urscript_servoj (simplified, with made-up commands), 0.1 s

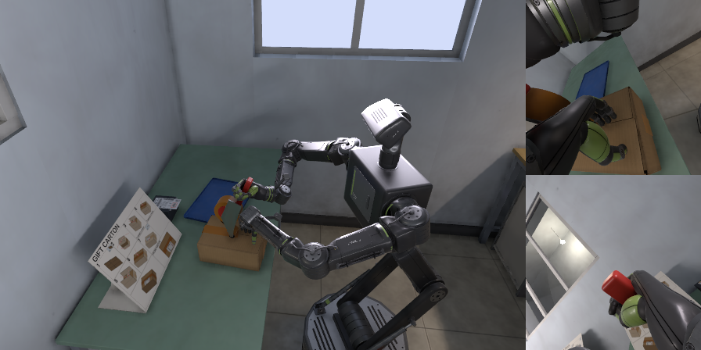R joints 59 53 -83 122 129 65 3, 536 -132 364, 70 70 15, 61 -69 38, 0, tips 10 56 111, 19 32 102, 5 38 77, -8 27 75, -19 31 78. L joints 74 3 -82 67 94 -59 -39, 478 -140 136, 1 0 -100, 10 100 0, 50, tips 15 -14 124, 21 -79 125, 4 -79 125, -12 -80 122, -27 -82 110. Torso joints 426. Base. Camera 652 920 1177, -17 -81 -57, -98 21 -1
right: servoj([1.0231, 0.9279, -1.4425, 2.1307, 2.2530, 1.1260, 0.0559])
right: rq_move(255)
right: set_thumb([0.010, 0.056, 0.111])
right: set_index([0.019, 0.032, 0.102])
right: set_middle([0.005, 0.038, 0.077])
right: set_ring([-0.008, 0.027, 0.075])
right: set_little([-0.019, 0.031, 0.078])
left: servoj([1.2844, 0.0497, -1.4247, 1.1615, 1.6364, -1.0355, -0.6892])
left: rq_move(123)
left: set_thumb([0.015, -0.014, 0.124])
left: set_index([0.021, -0.079, 0.125])
left: set_middle([0.004, -0.079, 0.125])
left: set_ring([-0.012, -0.080, 0.122])
left: set_little([-0.027, -0.082, 0.110])
set_torso([0.426])
set_base([0.000, 0.000, 0.0000])

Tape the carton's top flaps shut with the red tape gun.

right: servoj([1.0005, 0.9202, -1.4494, 2.1594, 2.2503, 1.1670, 0.0379])
right: set_thumb([0.018, 0.083, 0.090])
right: set_index([0.019, 0.030, 0.100])
right: set_middle([0.005, 0.035, 0.076])
right: set_ring([-0.008, 0.026, 0.073])
right: set_little([-0.017, 0.028, 0.074])
left: servoj([1.2946, 0.1375, -1.4310, 1.2449, 1.5692, -0.9786, -0.5030])
left: rq_move(122)
left: set_little([-0.028, -0.082, 0.110])
set_base([0.000, 0.000, -0.0001])
